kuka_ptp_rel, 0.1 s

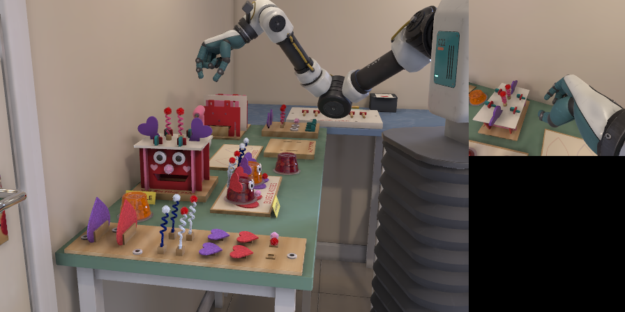R joints 34 44 116 41 -91 48, 541 -376 285, 28 30 -91, 90 -41 14, 15, tips 15 26 124, 15 68 125, 6 44 75, -10 40 66, -21 39 60. Torso joints 360. Base. Camera 628 981 434, -11 -96 -27, -99 11 0

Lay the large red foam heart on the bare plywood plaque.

PTP_REL {A1 -0.08, A2 0.17, A3 -0.02, A4 0.14, A5 0.15, A6 0.06}
GRIP(14.4)
SET_base({forward 12.3, left 22.8, turn_left 3.30})
